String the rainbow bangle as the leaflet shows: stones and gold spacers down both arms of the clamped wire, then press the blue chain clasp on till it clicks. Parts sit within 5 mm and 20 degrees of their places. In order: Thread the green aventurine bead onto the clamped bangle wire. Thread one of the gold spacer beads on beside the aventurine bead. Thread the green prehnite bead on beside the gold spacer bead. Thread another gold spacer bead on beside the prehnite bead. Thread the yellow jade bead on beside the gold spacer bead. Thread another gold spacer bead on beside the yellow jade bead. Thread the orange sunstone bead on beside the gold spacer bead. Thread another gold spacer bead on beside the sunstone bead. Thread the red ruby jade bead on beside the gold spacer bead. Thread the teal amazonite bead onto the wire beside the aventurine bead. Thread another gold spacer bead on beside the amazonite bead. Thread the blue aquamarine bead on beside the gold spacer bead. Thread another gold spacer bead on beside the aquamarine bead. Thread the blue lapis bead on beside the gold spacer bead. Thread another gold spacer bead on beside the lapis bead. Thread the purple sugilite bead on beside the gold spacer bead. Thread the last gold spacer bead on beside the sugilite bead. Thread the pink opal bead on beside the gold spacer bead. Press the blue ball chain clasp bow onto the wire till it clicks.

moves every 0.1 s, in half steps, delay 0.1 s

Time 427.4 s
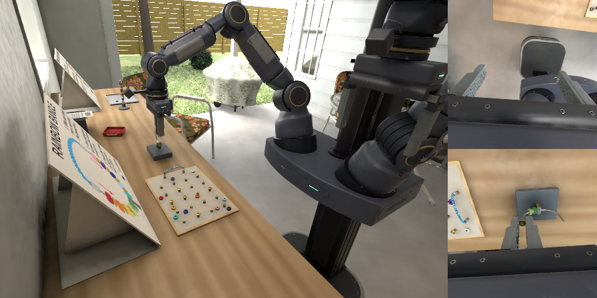C527 R449590446500600500446500584010e508499487 L566540346500600500447500585110e641480369

hold
hold
R502498501500500500510
R502498501500500500509
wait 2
R502496501
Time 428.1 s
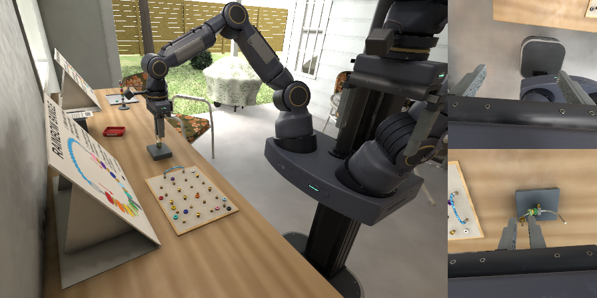C527 R449590446500600500446500584020e508499487 L566540346500600500447500585110e641480369

R502482501
R504468495500504500500
R512474470500516500500
R522486442500528500500
R528496421500534500500
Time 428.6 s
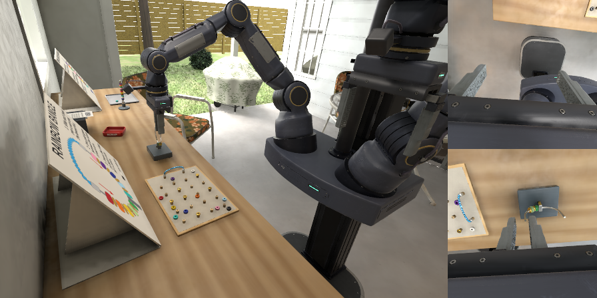C527 R451586441500600500454500589019e509497484 L566540346500600500447500585110e641480369

R534502412500536500500
R536504407500536500500
R534508408500536500500
R533510410500536500500e491514445
R532512412500534500500
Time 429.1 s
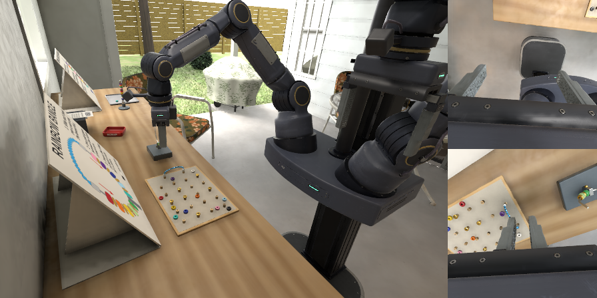C527 R459587416500600500487500599019e508499469 L566540346500600500447500585110e641480369

R535516410498536499500
R535518409497536501500
R533522410499536502500
R532528412500536500500
R530534422500536500500
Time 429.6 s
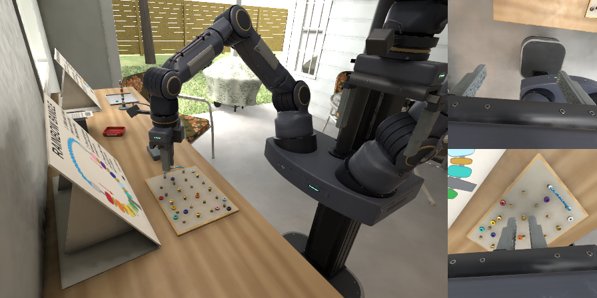C527 R468593391500600500520500598019e508504450 L566540346500600500447500585110e641480369

R526538433499536502500
R519538452497536501500
R512536470498532499500
R505528487500520500500
R501518496
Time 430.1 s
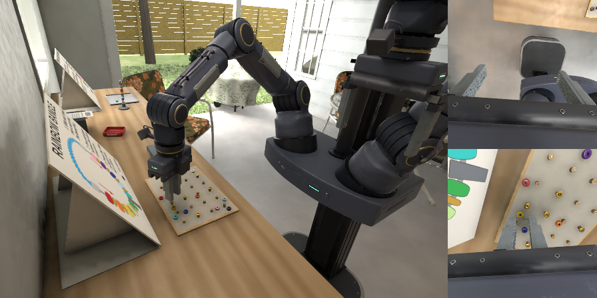C527 R473603377501600500550499586019e509511438 L566540346500600500447500585110e641480369

R502506501
hold
hold
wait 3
R500498504
hold
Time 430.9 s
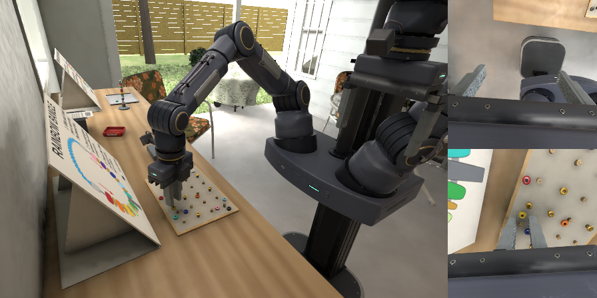C527 R473605377500600501551500586019e509511437 L566540346500600500447500585110e641480369

R500500504
hold
hold
hold
R501510503500506500500
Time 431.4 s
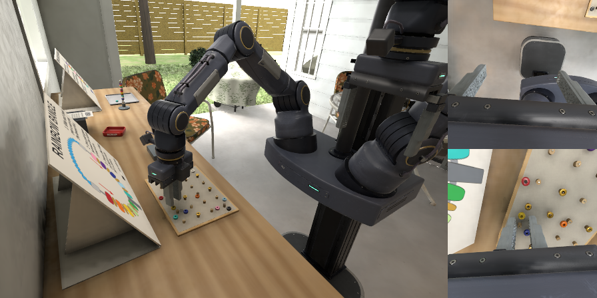C527 R473605377500600501551500586019e509511438 L566540346500600500447500585110e641480369

R501520503500510500500
R501522503498508499500
R501518503
R501514503
R502510501
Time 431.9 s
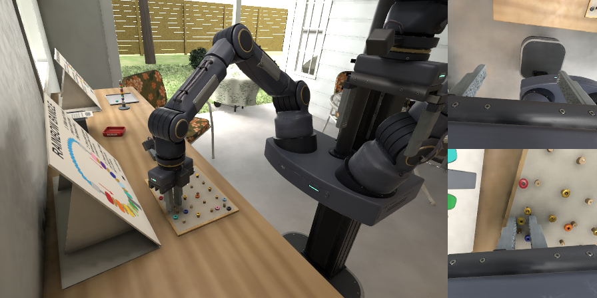C527 R473610377501600500556500583019e508513436 L566540346500600500447500585110e641480369

hold
hold
R499498502499500502481
hold
hold
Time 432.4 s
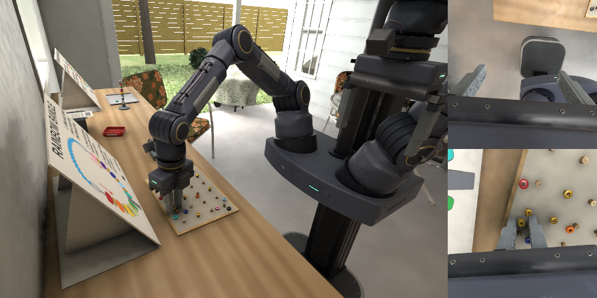C527 R473611377500600500556500583019e508513436 L566540346500600500447500585110e641480369

hold
hold
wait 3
R501480503
R500462504500498500500
R497450518500484500500e498480527
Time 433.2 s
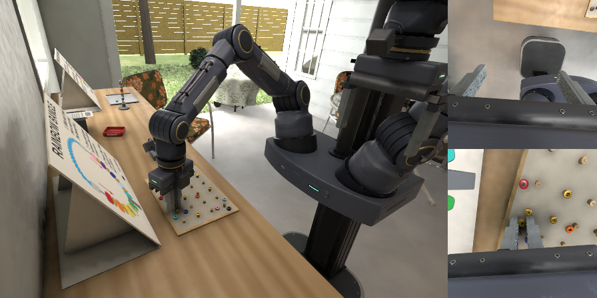C527 R473608377500600500555501583012e509511437 L566540346500600500447500585110e641480369

R490444537500470500500
R481442561501462498500
R474450578501462498500
R473460586500464500500
R472464590500462500500
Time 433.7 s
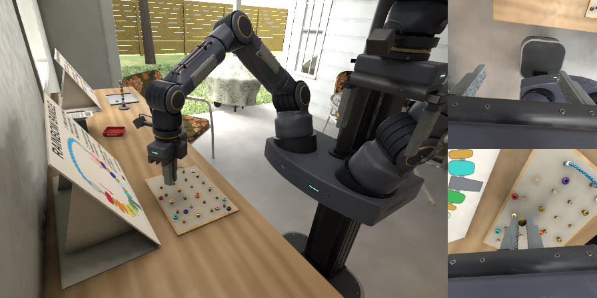C527 R468594391500600500529500596012e508503454 L566540346500600500447500585110e641481369

R470470594502462501500
R469474595502462501500
R470478594501462498500
R469480595501462498500
R469484595500462500500
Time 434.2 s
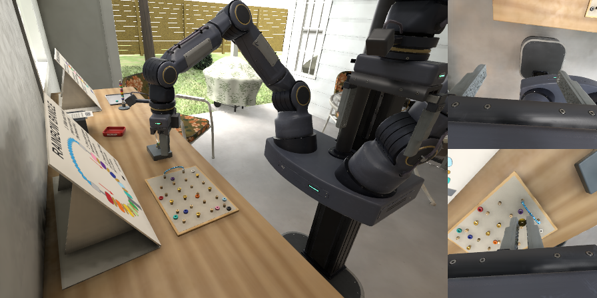C527 R460587417500600500493500600012e509497472 L566540346500600500447500585110e641481369

R468486593500464500500
R471490587500464500500e499500553
R473494580500462500500
R480500567502462501500
R484504552502464501500
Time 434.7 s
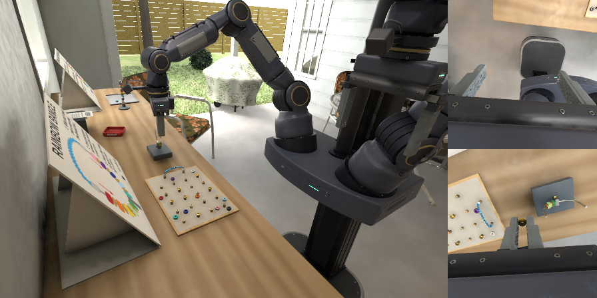C527 R452585441500600500458500591012e509497486 L566540346500600500447500585110e641480369

R492506531500478500500
R496508516
hold
R501500503
R502498501
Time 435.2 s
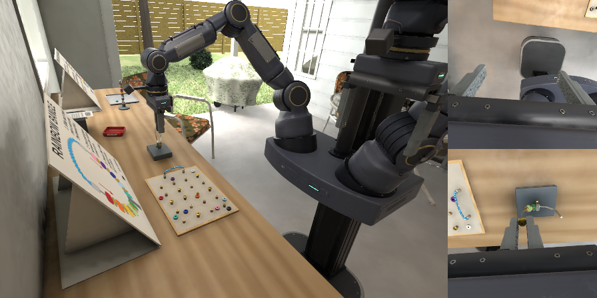C527 R450586447500600500447500585012e509497488 L566540346500600500447500585110e641480369

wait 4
R503498499
hold
hold
hold
R502502501
R503506499
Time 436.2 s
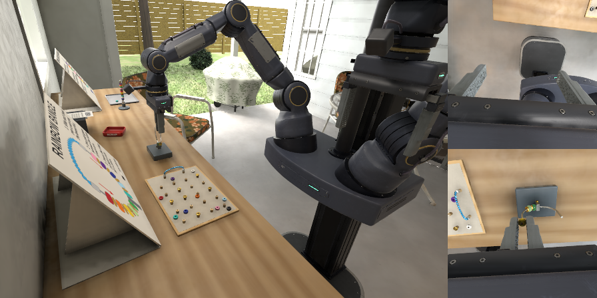C527 R450586446500600500447500585012e509497488 L566540346500600500447500585110e641480369

R502510501
R502510501
R502512501
R502512501
R502508501
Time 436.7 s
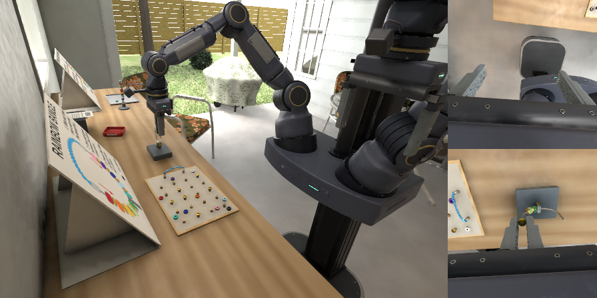C527 R450589446500600500447500585012e508498487 L566540346500600500447500585110e641480369

hold
hold
hold
R502498501500500500510
R502498501500500500506
hold
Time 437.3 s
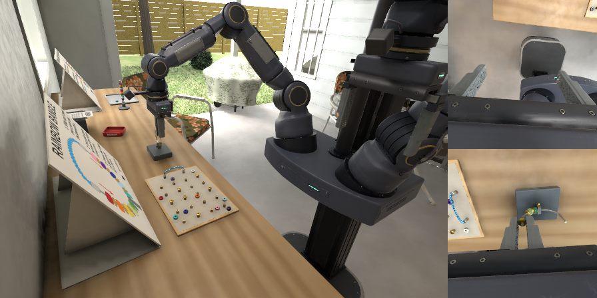C527 R450591446500600500447500585014e508499487 L566540346500600500447500585110e641480369

hold
R502490501
R502474501
R513470490
R535484471
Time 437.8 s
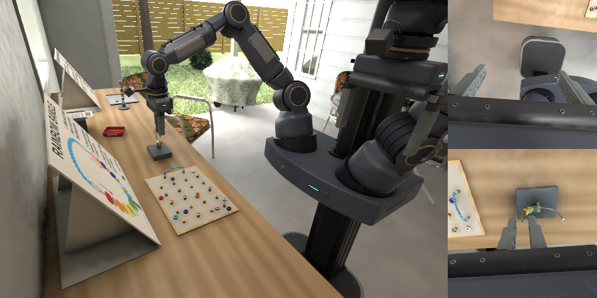C527 R451587445500600500447500585018e509497487 L566540346500600500447500585110e641480369

R554500454
R564510445
R567516444
R567520442
R567526442
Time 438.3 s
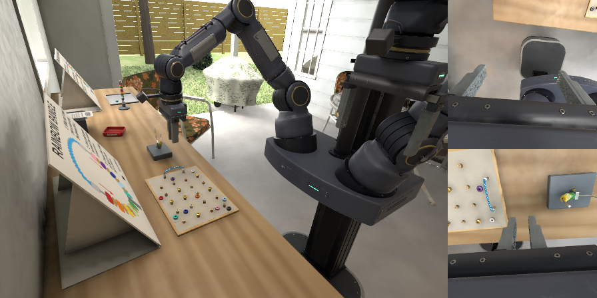C527 R465589432500600500447500585018e512494484 L566540346500600500447500585110e641480369

R567530444
R561532448e494506472
R555536453e490510470
R547538462e488510470
R532536474
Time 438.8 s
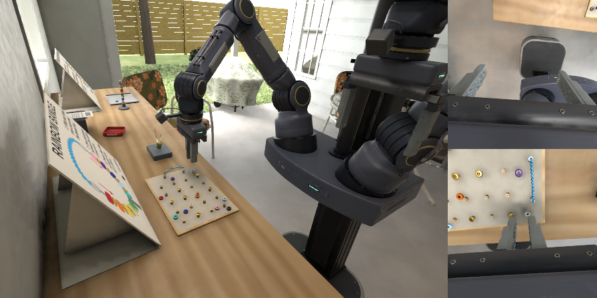C527 R482600417500600500447500585018e511495474 L566540346500600500447500585110e641480369

R518528486
R508520495
R504512500
hold
hold
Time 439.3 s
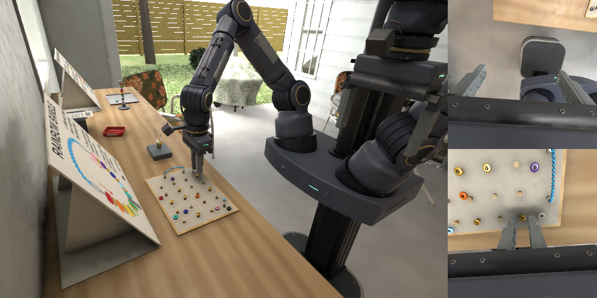C527 R485605415500600500447500585018e509497471 L566540346500600500447500585110e641480369

R502498501
hold
R502504501
R500512500
R499516502
R501514503
R501510503
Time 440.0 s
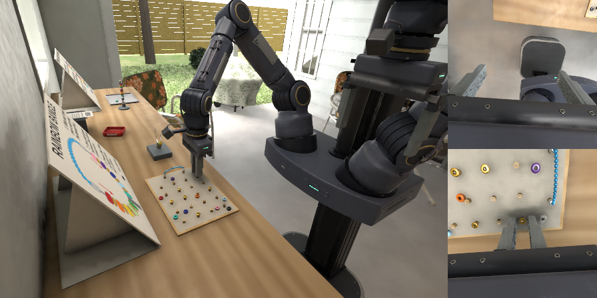C527 R485608415501600500447500585018e508498469 L566540346500600500447500585110e641480369

R502508501
hold
R502502501
R502500501499500502482
hold
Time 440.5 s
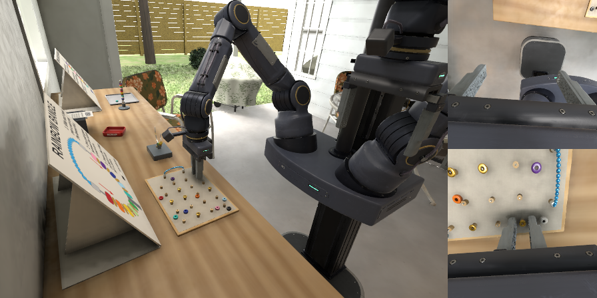C527 R485609415500600500447500585018e507499469 L566540346500600500447500585110e641480369

R501498503500500500500
hold
R500498500
hold
hold
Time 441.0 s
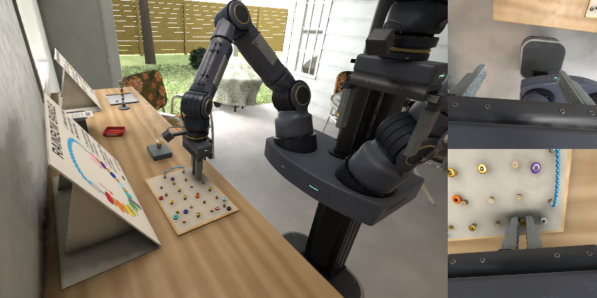C527 R484609415500600500447500585010e508498469 L566540346500600500447500585110e641480369

hold
R502486501
R501472503
R492454510
R479442520
R463440535
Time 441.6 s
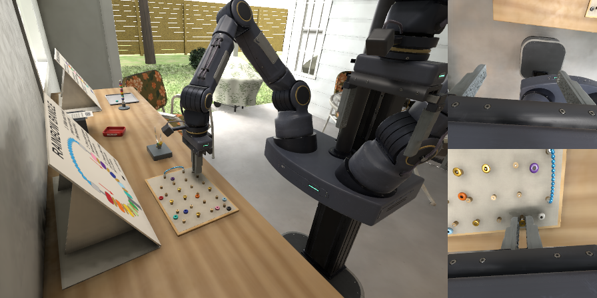C527 R484604415500600500447500585010e510496471 L566540346500600500447500585110e641480369

R447444548
R440454556
R436462559
R434468560
R433474562
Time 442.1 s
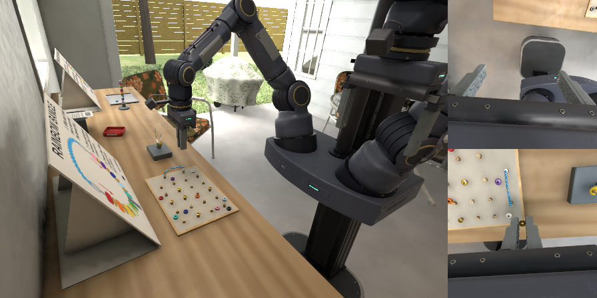C527 R467589430500600500447500585010e513493483 L566540346500600500447500585110e641480369

R437482557
R439486553
R454494542e483516515
R466500532
R479504522
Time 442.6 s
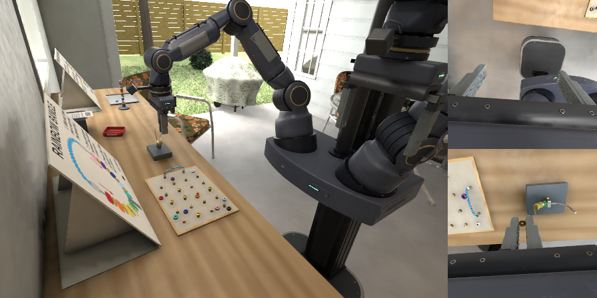C527 R452585444500600500447500585010e509497487 L566540346500600500447500585110e641480369

R489506513
R496504505
hold
hold
R504502501
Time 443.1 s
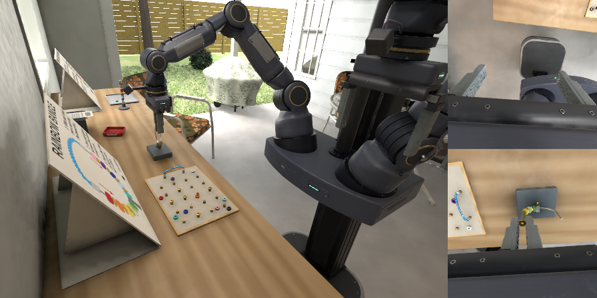C527 R449587446500600500447500585010e509498487 L566540346500600500447500585110e641480369

R504506501
R504508501
R502510501
R502512501
R502512501
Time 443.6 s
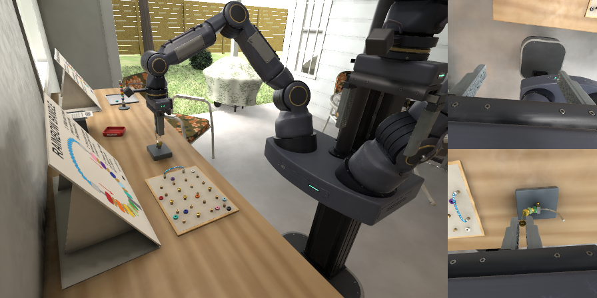C527 R449589446500600500447500585010e508498487 L566540346500600500447500585110e641480369

R502506501
R502502501
hold
hold
R502498501500500500510
R502498501500500500509
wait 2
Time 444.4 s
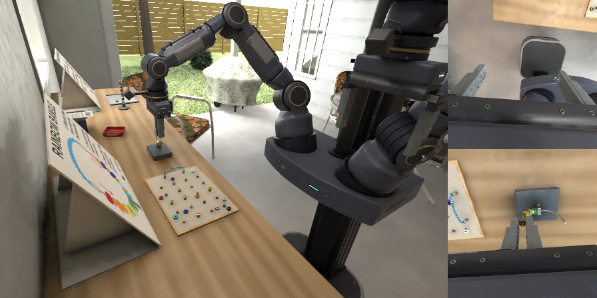C527 R449591446500600500447500585010e507499487 L566540346500600500447500585110e641480369

hold
hold
R502496501
R502482501
R506468496500498500500
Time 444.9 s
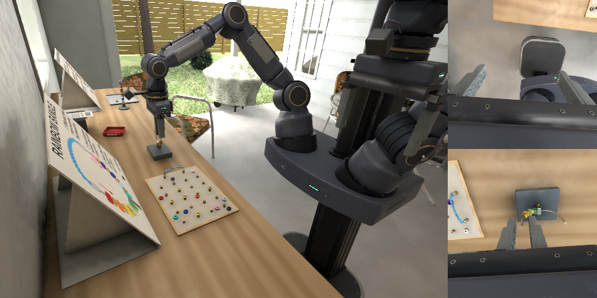C527 R449589446500600500447500585019e508498487 L566540346500600500447500585110e641480369

R522472472500486500500
R539486444500472500500
R553498424500466500500
R559504414500464500500
R562508412500464500500
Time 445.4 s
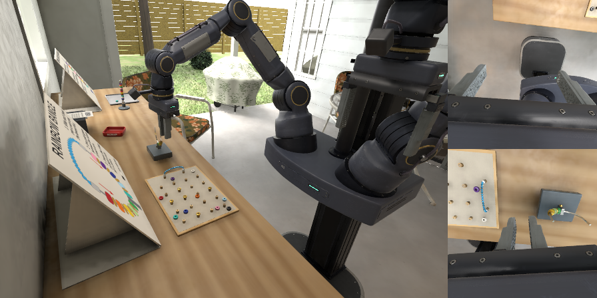C527 R460586430500600500428500569019e509496482 L566540346500600500447500585110e641480369

R563512411500464500500
R563516411500464500500
R561520414500466500500e487516456
R561524414498466499500e484520453
R557528419498466499500e486522447
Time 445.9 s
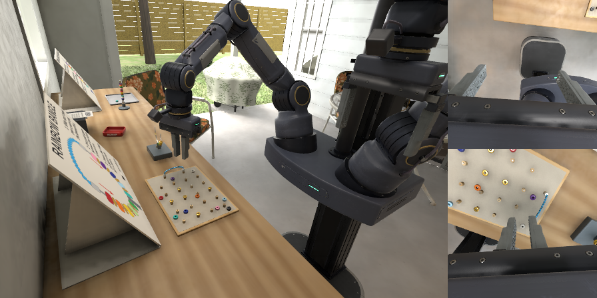C527 R476591406500600500409500542019e507499470 L566540346500600500447500585110e641480369

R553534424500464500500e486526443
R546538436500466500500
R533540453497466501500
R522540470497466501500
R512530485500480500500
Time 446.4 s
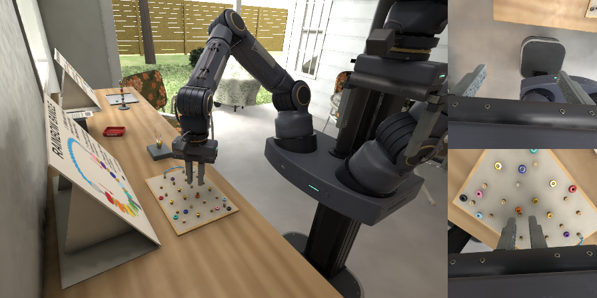C527 R487602390500600500400500509019e503506457 L566540346500600500447500585110e641480369

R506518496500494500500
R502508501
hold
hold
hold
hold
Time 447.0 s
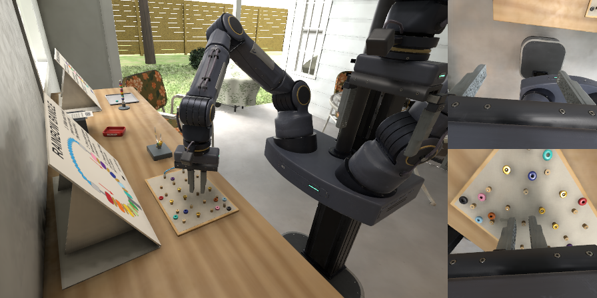C527 R487605389500600500400500507019e502508456 L566540346500600500447500585110e641480369

hold
R501498503
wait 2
R511494500500516500500
R523488496500530500500
R540488490500536500500
R550492487500538500500
R545500489500536500500
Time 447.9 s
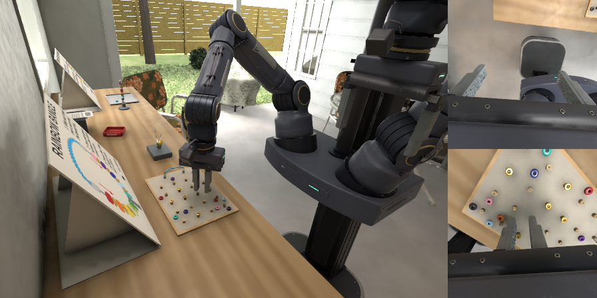C527 R492603388500600500403500525019e505505454 L566540346500600500447500585110e641480369

R535504492500534500500
R520506497500522500500
R511506500
R504504501
hold
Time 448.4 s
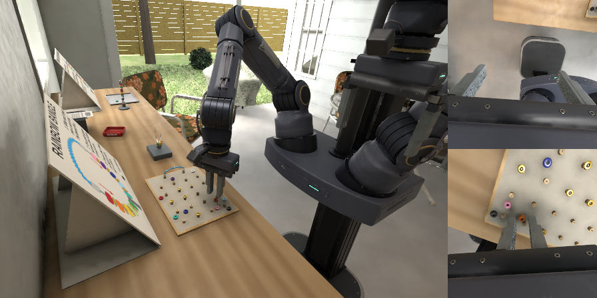C527 R500605386500600500412500547019e509503451 L566540346500600500447500585110e641480369

hold
R501510503500506500500
R501522503500510500500
R500524500
R502520501
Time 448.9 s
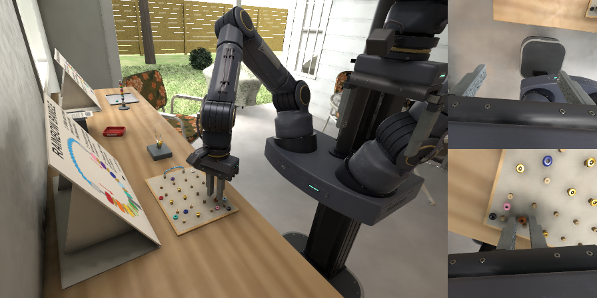C527 R500607386500600500414500550019e508504450 L566540346500600500447500585110e641480369

R501514503
R501508503
R501504503500502500500
hold
hold
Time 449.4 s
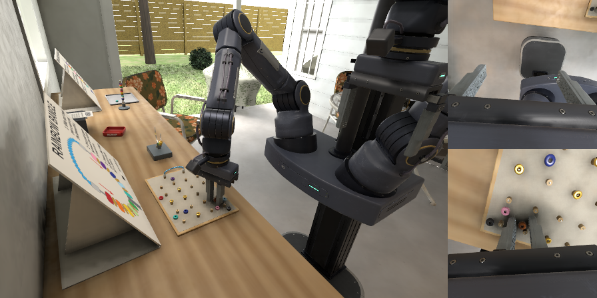C527 R500611386500600500414500551019e508505448 L566540346500600500447500585110e641480369

R499498502499500502481
hold
R502498501
hold
hold
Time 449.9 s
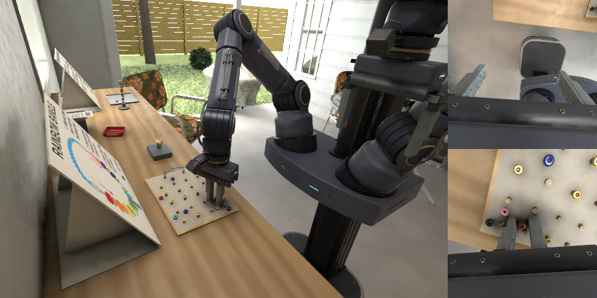C527 R500611386500600500414499552019e508505448 L566540346500600500447500585110e641480369

hold
hold
hold
R501482503
R499464504
R489448517500504500500e502482535
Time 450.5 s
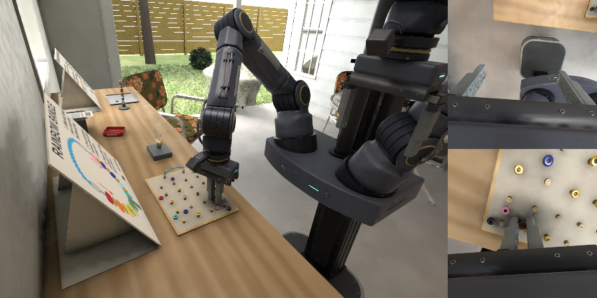C527 R500607386499600500414499552012e509503449 L566540346500600500447500585110e641480369

R474440533499510497500e502478550
R456444554499514497500e504474557
R444452566500516500500e504476562
R436458576502518501500
R435466578502518501500
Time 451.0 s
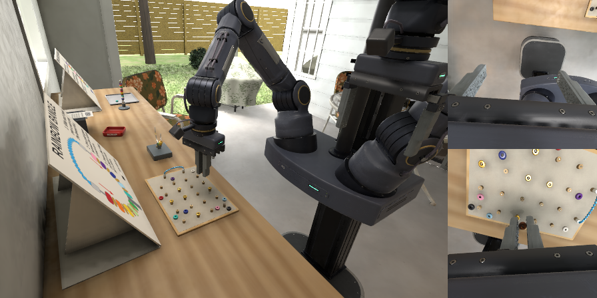C527 R487593401500600500422500562012e510497466 L566540346500600500447500585110e641480369

R434472577500516500500
R432476581500516500500
R433478579500518500500
R433480579500518500500
R433484579502516501500
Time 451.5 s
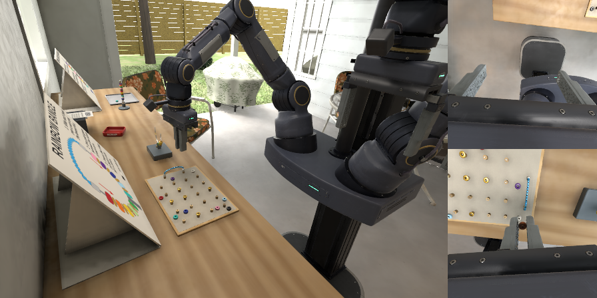C527 R470587420500600499432501573012e511494477 L566540346500600500447500585110e641480369

R432486581502516501500
R436490576499516502500
R443494570499514502500
R452500557500512500500
R464504542500510500500
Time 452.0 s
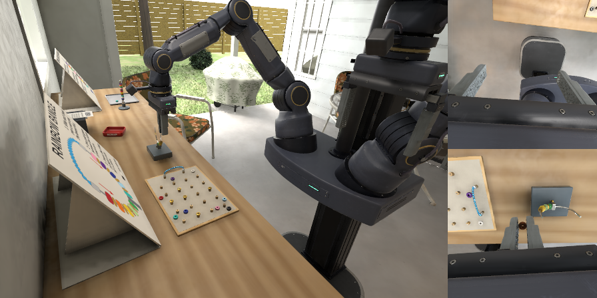C527 R452585442500600500444501583012e510496485 L566540346500600500447500585110e641480369

R479506526
R490508513502504501500e491510507
R498506506
hold
R502498501
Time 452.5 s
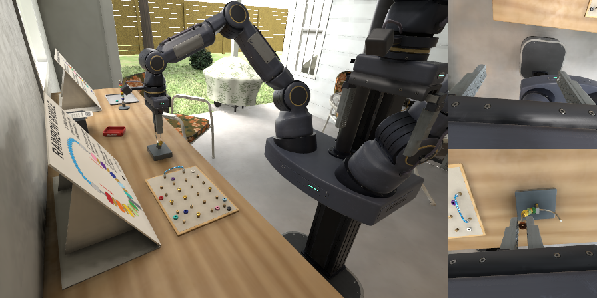C527 R448587446500600500447500585012e508498487 L566540346500600500447500585110e641480369

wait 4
R503498499
hold
hold
hold
R502502501
R502504501
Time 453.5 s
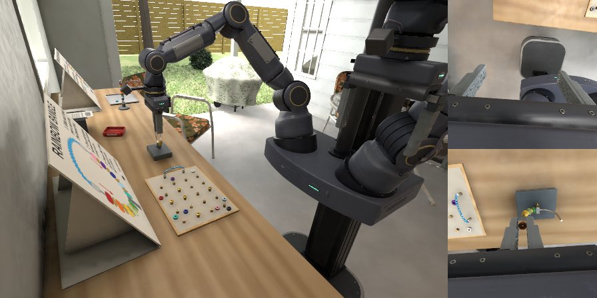C527 R448587445500600500447500585012e508498486 L566540346500600500447500585110e641480369

R502508501
R502510501
R502512501
R502512501
R502508501
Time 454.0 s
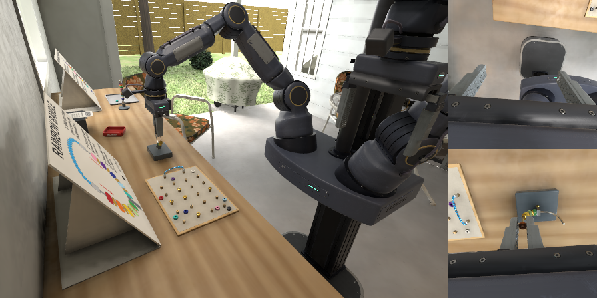C527 R448590445500600500447500585012e507499486 L566540346500600500447500585110e641480369

hold
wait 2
R502498501500500500510
R502498501500500500506
hold
hold
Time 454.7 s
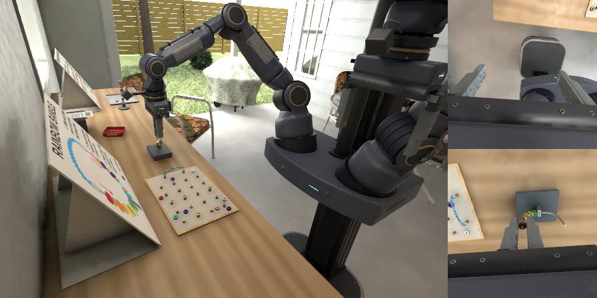C527 R448590445500600500447500585022e507499486 L566540346500600500447500585110e641480369

R502490501
R502474501
R511470483
R526482454
R537498431
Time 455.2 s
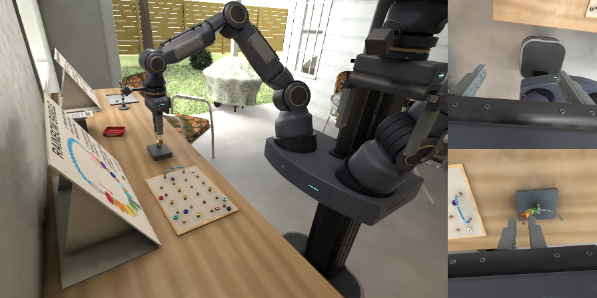C527 R450586443500600500447500585018e508497485 L566540346500600500447500585110e641480369

R544508414
R548514409
R549518407
R548522409
R549528407
